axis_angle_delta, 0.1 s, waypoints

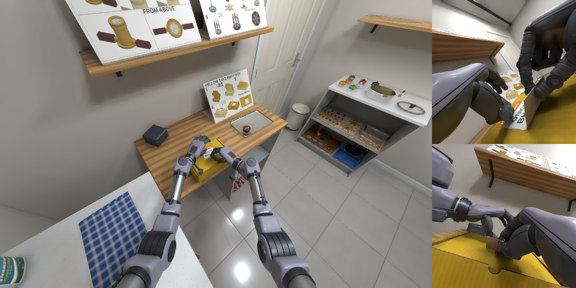R 702 19 106, 34 72 -61, 61 32 72, 0, tips 16 41 123, 21 52 125, 5 51 124, -12 43 56, -28 40 51. L 774 57 110, 69 -34 -64, -57 28 -77, 40, tips 16 -23 123, 23 -77 125, 5 -78 125, -14 -79 122, -35 -79 110. Base. Head 0 50. Camera 237 0 766, 64 0 -77, 0 -100 0

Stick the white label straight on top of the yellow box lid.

right position: 0.0 -0.1 0.1; gripper: 0.1; thumb: 0.0 0.4 -0.1; index: 0.0 -0.2 0.0; middle: 0.0 -0.2 -0.1; ring: 0.0 -0.1 0.1; little: 0.0 -0.1 0.0
left position: -0.1 -0.1 -0.4; rotation: -0.13 0.80 -0.59 0.9; gripper: 5.3; thumb: -0.2 1.4 0.2; index: 0.0 0.1 0.0; middle: 0.0 0.0 0.0; ring: 0.0 0.0 0.0; little: 0.0 0.0 0.0
base: 0.0 0.0 0.0
head: -0.1 0.3
